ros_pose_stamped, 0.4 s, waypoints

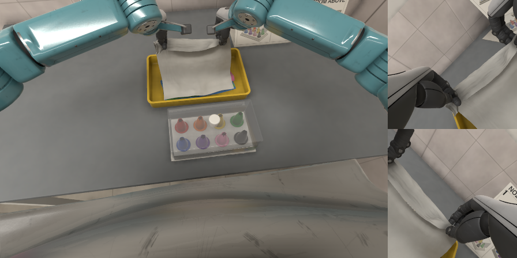R 579 -166 130, 4 0 -100, 100 2 4, 0, tips 16 52 121, 20 67 124, 4 66 124. L 577 15 143, 5 0 -100, -100 8 -5, 0, tips 11 -62 119, 20 -46 121, 4 -73 124. Base. Head -9 66. Camera 118 -9 547, 40 -6 -91, -15 -99 0
right_pose: {position: {x: 0.5791, y: -0.1658, z: 0.1296}, orientation: {x: 0.700, y: 0.714, z: 0.015, w: 0.017}}
right_gripper: {position: 0.0000}
right_thumb: {thumb_x: 0.0156, thumb_y: 0.0517, thumb_z: 0.1214}
right_index: {index_x: 0.0204, index_y: 0.0669, index_z: 0.1240}
right_middle: {middle_x: 0.0036, middle_y: 0.0662, middle_z: 0.1239}
left_pose: {position: {x: 0.5770, y: 0.0150, z: 0.1431}, orientation: {x: -0.677, y: 0.736, z: -0.019, w: 0.018}}
left_gripper: {position: 0.0000}
left_thumb: {thumb_x: 0.0107, thumb_y: -0.0617, thumb_z: 0.1185}
left_index: {index_x: 0.0204, index_y: -0.0457, index_z: 0.1213}
left_middle: {middle_x: 0.0035, middle_y: -0.0727, middle_z: 0.1244}
base: {forward: 0.0000, left: 0.0000, turn_left: 0.000}
head: {pan: -0.150, tilt: 1.149}

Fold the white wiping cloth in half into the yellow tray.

right_pose: {position: {x: 0.5963, y: -0.1661, z: 0.1109}, orientation: {x: 0.700, y: 0.714, z: 0.021, w: 0.021}}
right_thumb: {thumb_x: 0.0190, thumb_y: 0.0737, thumb_z: 0.1082}
right_index: {index_x: 0.0201, index_y: 0.0509, index_z: 0.1189}
right_middle: {middle_x: 0.0040, middle_y: 0.0585, middle_z: 0.1212}
left_pose: {position: {x: 0.5892, y: 0.0142, z: 0.1216}, orientation: {x: -0.677, y: 0.736, z: -0.017, w: 0.017}}
left_thumb: {thumb_x: 0.0181, thumb_y: -0.0746, thumb_z: 0.1116}
left_index: {index_x: 0.0198, index_y: -0.0390, index_z: 0.1179}
left_middle: {middle_x: 0.0044, middle_y: -0.0663, middle_z: 0.1228}
base: {forward: 0.0000, left: 0.0002, turn_left: 0.000}
head: {pan: -0.151, tilt: 1.149}
